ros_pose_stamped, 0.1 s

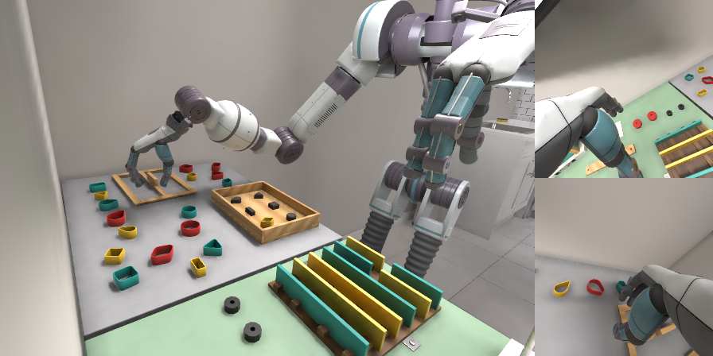R 730 -419 94, 1 1 -100, 81 -59 0, 46, tips 21 25 153, 34 91 155, 9 91 154. L 598 280 333, 0 0 -100, -100 0 0, 119, tips 22 14 152, 30 -130 154, 6 -130 154. Base. Camera 991 404 416, -61 -72 -34, -78 63 7
right_pose: {position: {x: 0.7303, y: -0.4186, z: 0.0942}, orientation: {x: -0.892, y: -0.452, z: -0.009, w: 0.002}}
right_gripper: {position: 0.0457}
right_thumb: {thumb_x: 0.0213, thumb_y: 0.0251, thumb_z: 0.1529}
right_index: {index_x: 0.0341, index_y: 0.0914, index_z: 0.1546}
right_middle: {middle_x: 0.0089, middle_y: 0.0910, middle_z: 0.1544}
left_pose: {position: {x: 0.5977, y: 0.2795, z: 0.3327}, orientation: {x: -0.707, y: 0.707, z: 0.000, w: 0.000}}
left_gripper: {position: 0.1190}
left_thumb: {thumb_x: 0.0215, thumb_y: 0.0136, thumb_z: 0.1519}
left_index: {index_x: 0.0299, index_y: -0.1296, index_z: 0.1536}
left_middle: {middle_x: 0.0058, middle_y: -0.1301, middle_z: 0.1545}
base: {forward: 0.0000, left: 0.0000, turn_left: 0.000}

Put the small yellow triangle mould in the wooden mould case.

right_pose: {position: {x: 0.7529, y: -0.4484, z: 0.0942}, orientation: {x: -0.926, y: -0.377, z: -0.006, w: -0.004}}
right_gripper: {position: 0.0461}
right_thumb: {thumb_x: 0.0214, thumb_y: 0.0248, thumb_z: 0.1529}
right_index: {index_x: 0.0341, index_y: 0.0914, index_z: 0.1545}
right_middle: {middle_x: 0.0087, middle_y: 0.0914, middle_z: 0.1543}
left_pose: {position: {x: 0.5978, y: 0.2795, z: 0.3326}, orientation: {x: -0.707, y: 0.707, z: 0.000, w: 0.000}}
base: {forward: -0.0001, left: 0.0000, turn_left: 0.000}
